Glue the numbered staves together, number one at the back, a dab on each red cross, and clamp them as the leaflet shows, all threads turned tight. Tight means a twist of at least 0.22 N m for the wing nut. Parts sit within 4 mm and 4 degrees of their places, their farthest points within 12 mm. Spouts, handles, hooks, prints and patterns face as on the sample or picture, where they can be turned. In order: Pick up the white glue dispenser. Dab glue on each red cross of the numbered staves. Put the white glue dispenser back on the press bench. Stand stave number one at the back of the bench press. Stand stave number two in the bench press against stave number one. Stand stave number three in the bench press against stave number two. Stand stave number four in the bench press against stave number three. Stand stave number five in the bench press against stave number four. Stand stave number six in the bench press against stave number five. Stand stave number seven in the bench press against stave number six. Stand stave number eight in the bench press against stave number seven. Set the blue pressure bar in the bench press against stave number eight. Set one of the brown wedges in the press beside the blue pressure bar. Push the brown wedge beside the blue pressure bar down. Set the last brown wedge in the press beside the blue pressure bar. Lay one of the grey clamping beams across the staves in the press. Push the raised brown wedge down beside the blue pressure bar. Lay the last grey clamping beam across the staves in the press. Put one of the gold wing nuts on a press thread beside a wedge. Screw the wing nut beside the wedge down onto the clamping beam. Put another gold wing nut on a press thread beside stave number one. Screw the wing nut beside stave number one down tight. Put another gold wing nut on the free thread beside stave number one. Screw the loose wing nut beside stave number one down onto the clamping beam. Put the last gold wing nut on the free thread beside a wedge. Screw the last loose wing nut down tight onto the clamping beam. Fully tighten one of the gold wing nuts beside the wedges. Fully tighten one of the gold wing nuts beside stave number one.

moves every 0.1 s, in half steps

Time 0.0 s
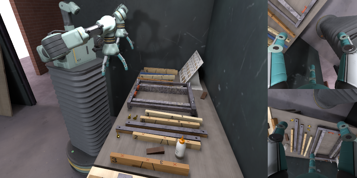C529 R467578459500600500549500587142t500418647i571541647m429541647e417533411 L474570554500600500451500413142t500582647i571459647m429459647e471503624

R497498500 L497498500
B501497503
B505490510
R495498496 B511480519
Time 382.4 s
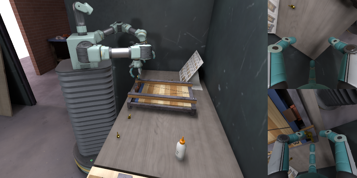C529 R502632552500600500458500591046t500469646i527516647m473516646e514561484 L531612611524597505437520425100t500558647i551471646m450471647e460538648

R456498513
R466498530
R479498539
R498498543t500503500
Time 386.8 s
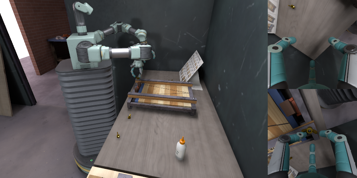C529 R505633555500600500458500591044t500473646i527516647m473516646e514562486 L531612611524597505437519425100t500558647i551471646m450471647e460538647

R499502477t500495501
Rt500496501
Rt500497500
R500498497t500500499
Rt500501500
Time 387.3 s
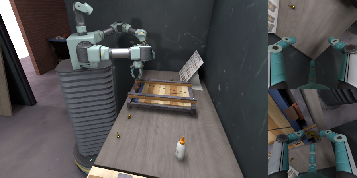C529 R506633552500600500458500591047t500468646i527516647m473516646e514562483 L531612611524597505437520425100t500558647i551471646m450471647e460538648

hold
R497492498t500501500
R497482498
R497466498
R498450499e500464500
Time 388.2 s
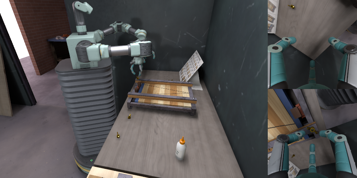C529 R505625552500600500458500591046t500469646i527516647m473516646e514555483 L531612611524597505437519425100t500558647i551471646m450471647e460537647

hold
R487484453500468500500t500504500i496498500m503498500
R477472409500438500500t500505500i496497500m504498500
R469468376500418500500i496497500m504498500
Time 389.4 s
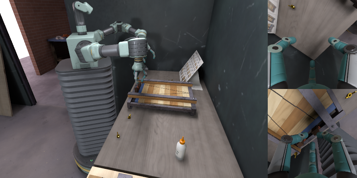C529 R507620501500600501401500486029t500477646i519511647m481511646e501543432 L531612611524597505437519425100t500558647i551471646m450471647e460537647

R521512362500420500500e423494392
R510514361498422499500
R500516361498426499500
R487518362498428499500e399536401
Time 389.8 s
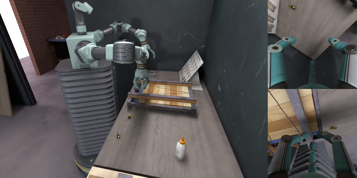C529 R510623474500600501420501440029t500477646i520511647m481512646e485543411 L531612611524597505437520425100t500558647i551471646m450471647e460537647

R479520363498430499500e389556404
R467524365498430499500e384558418
R458526368498430499500e379560429
R446528374497430500500
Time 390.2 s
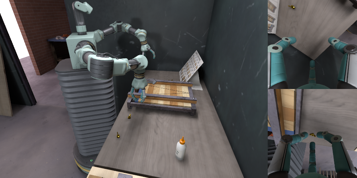C529 R505628448500600501455501411029t500477646i520511647m481512646e462554394 L531612611524597505437520425100t500558647i551471646m450471647e460538647

R435528378497428500500
R426532387498424499500
R419538394500420500500
R412542406498416499500
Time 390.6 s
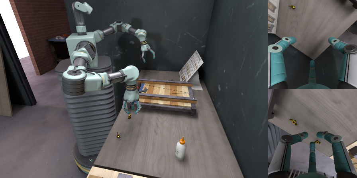C529 R493634426500600501501501400029t500477646i520511647m481512646e435566386 L531611611524597505437520425100t500558647i551471646m450471647e460538647

R412546421497414500500
R415554440497414500500
R424560455500416500500e429498505
R445562463500426500500e455500504
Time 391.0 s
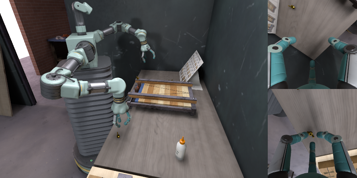C529 R477645413500600500553501415029t500477646i520511647m481512646e415567385 L531612611524597505437520425100t500558647i551471646m450471647e460538647

R468558469500442500500
R487538481498464499500
hold
hold
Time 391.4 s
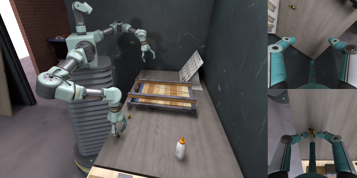C529 R473653408500600500575500433029t500477646i520511647m481512646e412567386 L531612611524597505437520425100t500558647i551471646m450471647e460538647

hold
hold
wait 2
R498498503
hold
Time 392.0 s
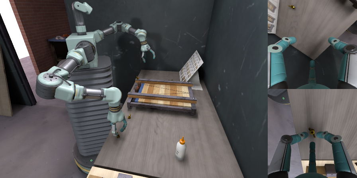C529 R473653408500600500574500433029t500477646i520511647m481512646e412567386 L531612611524597505437520425100t500558647i551471646m450471647e460538647

hold
R498496503
hold
hold
R499516502
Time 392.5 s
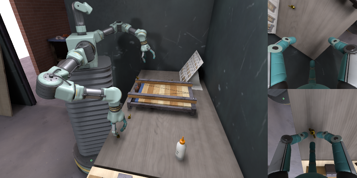C529 R473653409500600500574500433029t500477646i520511647m481512646e412567386 L531612611524597505437520425100t500558647i551471646m450471647e460538647

R499536502
R497548500e540494497
R497544500500502500500e542488496
R496528502e532486496
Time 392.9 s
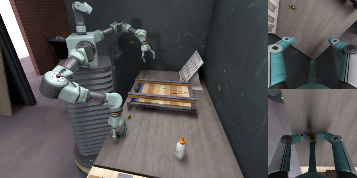C529 R473662409500600500574500433029t500477646i520511647m481512646e417566385 L531612611524597505437520425100t500558647i551471646m450471647e460538647

R498510503500500500500e520498500
hold
hold
Ri502500500
Rt500504500i497497500m503497500
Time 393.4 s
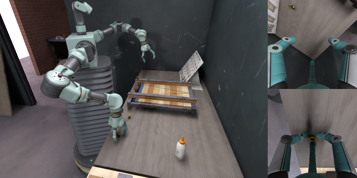C529 R473663409500600500574500433029t500478646i519512646m480512646e419565385 L531612611524597505437520425100t500558647i551471646m450471647e460538647

hold
Rt500504500m503497500
Rt500504500i496498500m504498500
Rt500504500i496498500m504498500
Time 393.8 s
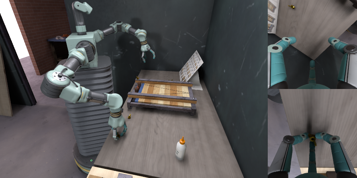C529 R473662409500600500574500433020t500482646i515509646m484509646e419565385 L531612611524597505437520425100t500558647i551471646m450471647e460538647

Rt500504500i496498500m504498500
Rt500505500i499499500m504498500
R496500499t500499500i501500500m504498500
Rm505498500
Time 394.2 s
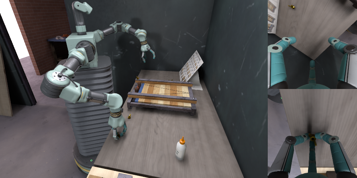C529 R473662409500600500574500433016t500484647i515508647m486508647e419565385 L531612611524597505437520425100t500558647i551471646m450471647e460538647

Rt500498500m505497500
Rm503499500
Rt500505498i493497497m506497497
Rt500510496i487493494m511494493
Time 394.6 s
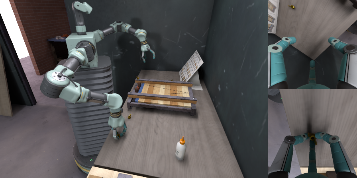C529 R473662409500600500574500433014t500484646i515508646m489506646e419565385 L531612611524597505437520425100t500558647i551471646m450471647e460538647

Rt500514494i483491491m515491490
R497492500 L499498474500504500500
R497482500t500512494 L500496426502516501500
R497462500 L500496384502524501500
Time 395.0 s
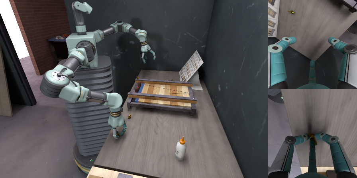C529 R473661409500600500574500433012t500485646i513508646m490506646e418565385 L531611603524597504433520429100t500558647i551471646m450471647e463537645

R498444499i486491491 L502496365499528502500
R498424499e472486502 L500498364499530502500
R497406500e466486502 L502498365500530500500
R500396500e473484503 L501500377500528500500
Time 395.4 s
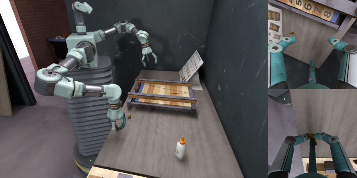C529 R473646409500600500574500433012t500486646i513508646m490506646e412563385 L532611577524597500420519443100t500558647i551471646m450471647e473536631

R505394494e482480501 L499498396498522499500
R507396490e490478500 L499498430498516499500
R508396489e496478499 L498498466
R501406498e497480500 L499498492e506504492
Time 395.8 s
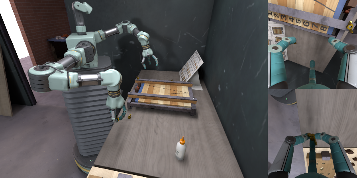C529 R475627406500600500574500433012t500486646i513508646m490506646e408559386 L533612564524597498416519450100t500558647i551471646m450471647e479536622

R491422513e496484502
R484448518
R488474513
hold
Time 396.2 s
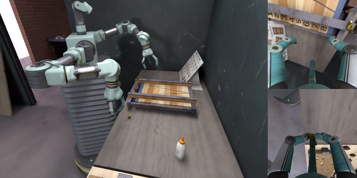C529 R473619409500600500574500433012t500486646i513508646m490506646e406556386 L533611564524597497416519450100t500558647i551471646m450471647e479537622

hold
hold
hold
Ri486490492m513491492
L496496505
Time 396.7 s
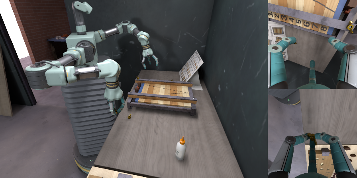C529 R473619409500600500574500433012t500485646i513508646m490506646e406556386 L533612564524597497416519450100t500558647i551471646m450471647e479537622

L495496506
hold
hold
hold
hold
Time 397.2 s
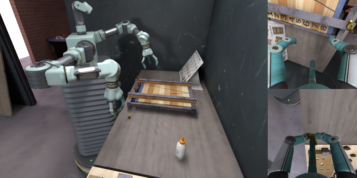C529 R473619409500600500574500433012t500485646i514508646m490506646e406556386 L533611565524597497416519450100t500558647i551471646m450471647e479536622

B501500506
B504502516
B507503529
B509505540
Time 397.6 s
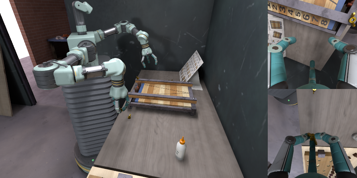C529 R481619414500600500578500438012t500485646i514508646m490506646e414556387 L532611573524597499419520445100t500558647i551471646m450471647e476536626

B511506550
B514507559
B515508567
B516509572
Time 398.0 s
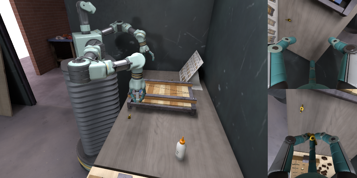C529 R506619436500600500588500453012t500485646i514508646m490506646e443556396 L526612602524597503430519431100t500558647i551471646m450471647e462537642

B517509576
B517509578
B517509578
B517509576
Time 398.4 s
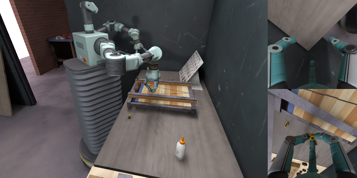C529 R530619468500600500597500475012t500485646i514508646m490506646e477556414 L512611634522597508448519417100t500558647i551471646m450471647e440536659

B517509573
Rt500513493m512491492 B515508568
B513507560
B511506551
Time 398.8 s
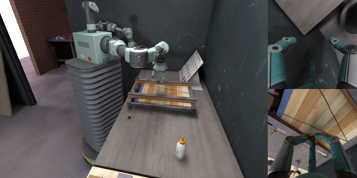C529 R544619499500600500600500494012t500486646i514508646m490506646e504556437 L494612658520597512465519408100t500558647i551471646m450471647e418536669

B510505541
B507503531
B504502519
hold
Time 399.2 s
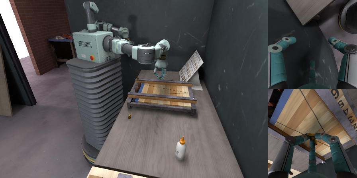C529 R548619513500600500600500502012t500486646i514508646m490506646e515556450 L485611667519597514472519406100t500558647i551471646m450471647e407536672

hold
R503496500500502500500 B500500500
R542496511500514500500
R585498522500530500500
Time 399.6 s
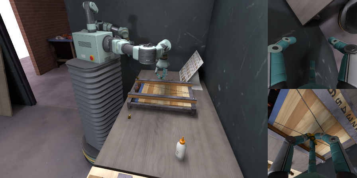C529 R553619513499600500600501496012t500486646i514508646m490506646e517556451 L485611667519597515472520406100t500558647i551471646m450471647e407536672

R615500529500538500500
R622502527501542498500
R620504523500542497500e571508562
R618506522500542497500e569510568
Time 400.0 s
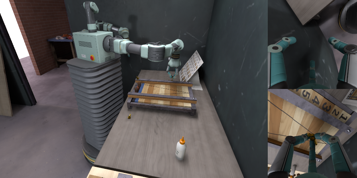C529 R576620519499600500595501470012t500486646i514508646m490506646e530557462 L486612667519597514472519406100t500558647i551471646m450471647e407536672

R617510523500540497500e569508578
R616514525500540497500
R616522525500540497500i486489491m511491493
R611528524500540497500
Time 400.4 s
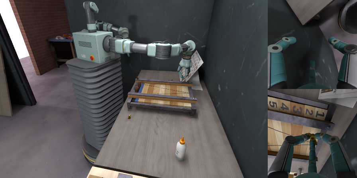C529 R599624524499600500584501446012t500486646i514507646m490506646e542558477 L485611667519597514472519406100t500558647i551471646m450471647e407536672

R596532521500536497500
R573530516500528497500
R540518507500516497500
R514506501
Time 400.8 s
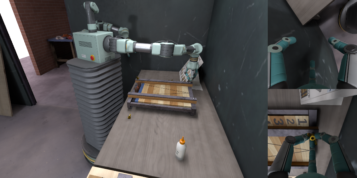C529 R612629527500600500574500433012t500486646i514507646m490506646e550560492 L486612667519597514472519406100t500558647i551471646m450471647e406536672

hold
hold
hold
R497504498500512500500
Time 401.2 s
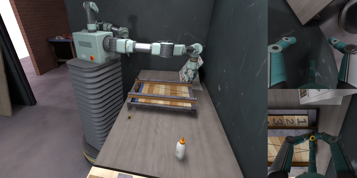C529 R612629526500600500574500432012t500486646i514507646m490506646e550560492 L485611667519597514472519406100t500558647i551471646m450471647e406536672

R496512495500524503500
R496512495500522503500
R495508496
R496504499
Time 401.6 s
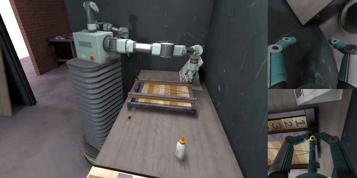C529 R612632526499600500565501424012t500486646i514507646m490506646e550561493 L485611667519597514472519406100t500558647i551471646m450471647e406536672

R496506499
R496506499
R496508499500506500500
R496506499500536500500
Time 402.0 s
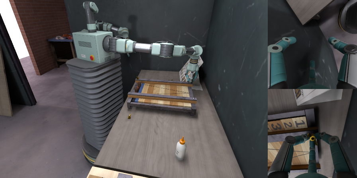C529 R611633526499600501563501423012t500486645i514508646m490506646e550561493 L485611667519597514472519406100t500558647i551471646m450471647e407536672

R496506499500570500500
R496506499500594500500
R494506501500600500500
R496506502500600500500t499512494i484491491m510491494
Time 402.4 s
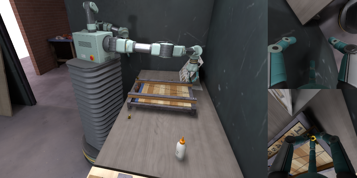C529 R611633526500600502510502401012t500487645i515507646m491506645e550561492 L485611667519597514472519406100t500558647i551471646m450471647e407536672

R496506502500594500500
R497504500500564500500
hold
hold
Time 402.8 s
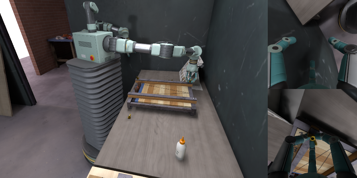C529 R611634527500600502475502403012t500486646i513508645m490506646e550562492 L485611667519597514472519406100t500558647i551471646m450471647e407536672

Rt499512494m512492493
R500498497500500500500
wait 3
Rt500506497i493494496m506496496
Rt500499500i499500500m501500500
Rt500499500i501501500m499501500
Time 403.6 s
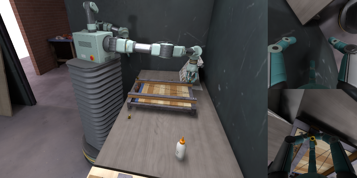C529 R611634526500600502474502403014t500484646i513509646m489506646e550562492 L485611667519597514472519406100t500558647i551471646m450471647e407536672

Rt500498500i502501500m498501500
Rt500497500i503502500m497502500
Rt500491500i508504500m490506500
R498498499t500483500i512506500m484509500
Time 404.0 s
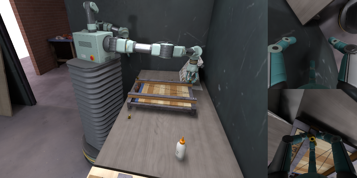C529 R611634526500600502475502403026t500478646i518512646m483510646e550562492 L485611667519597514472519406100t500558647i551471646m450471647e407536672

Rt500483500i510505501m488507500
Rt500492500
Rt500500501
R492490494
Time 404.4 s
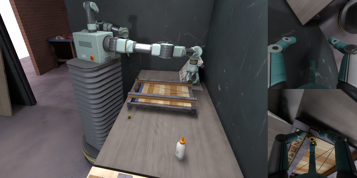C529 R611634526500600502475502403047t500467647i526516647m473515646e550562492 L485611667519597514472519406100t500558647i551471646m450471647e407536672

R489482485498500499500t500502500
R489480482
R492486487498500499500t500501500
hold
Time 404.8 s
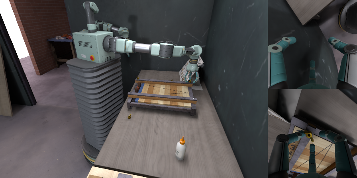C529 R610632524500600501474501403046t500469647i526516647m473515646e549561489 L485611667519597514472519406100t500558647i551471646m450471647e406536672

hold
hold
R513496492
R527496483
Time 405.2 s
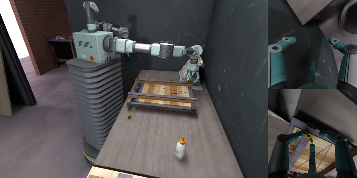C529 R612632523500600501475501403046t500469647i526516647m473515646e549561490 L485611667519597514472519406100t500558647i551471646m450471647e407536672

R528496468
R513498458
R491498454
R475498457t500502499
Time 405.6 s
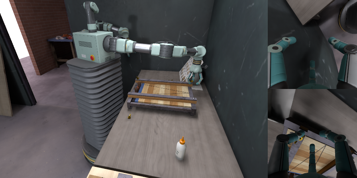C529 R614632516500600501475501403047t500467647i526516647m473515646e549561490 L485612667519597514472519406100t500558647i551471646m450471647e407536672

R458496472t500503499
R450496491
R452496512t500504499
R460496531
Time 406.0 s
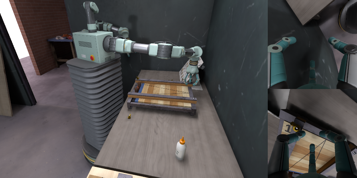C529 R606632515501600501474501403045t500470646i526516647m473515646e545559481 L485611667519597514472519406100t500558647i551471646m450471647e406536672

R478496543
R495498548
R515498543500500500500
R531498532t500496501
